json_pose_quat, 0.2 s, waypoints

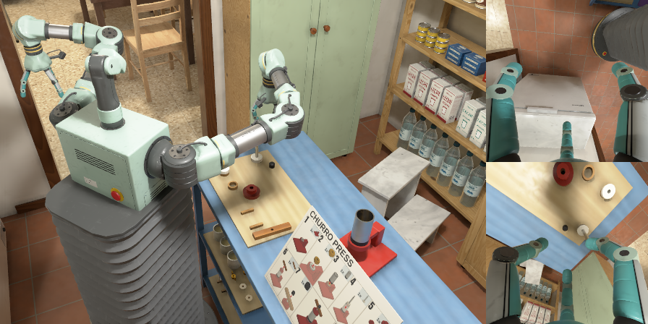R 586 -204 258, -1 0 -100, 48 88 0, 67, tips 0 -41 147, 36 21 146, -36 21 147. L 223 563 348, 0 0 -100, 0 -100 0, 142, tips 0 82 147, 71 -41 147, -71 -41 147. Base. Camera -704 -867 1246, 66 40 -64, 51 -86 -1
{"right": {"position": [0.586, -0.204, 0.258], "rotation": [0.003, -0.248, -0.969, 0.000], "gripper": 0.067, "thumb": [0.000, -0.041, 0.147], "index": [0.036, 0.021, 0.146], "middle": [-0.036, 0.021, 0.147]}, "left": {"position": [0.223, 0.563, 0.348], "rotation": [0.000, 1.000, 0.000, -0.001], "gripper": 0.142, "thumb": [0.000, 0.082, 0.147], "index": [0.071, -0.041, 0.147], "middle": [-0.071, -0.041, 0.147]}, "base": [0.000, 0.000, 0.000]}

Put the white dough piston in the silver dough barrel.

{"right": {"position": [0.614, -0.151, 0.224], "rotation": [-0.001, -0.197, -0.980, -0.002], "thumb": [0.000, -0.042, 0.147], "index": [0.036, 0.020, 0.146]}, "left": {"rotation": [0.000, 1.000, 0.000, 0.000]}}
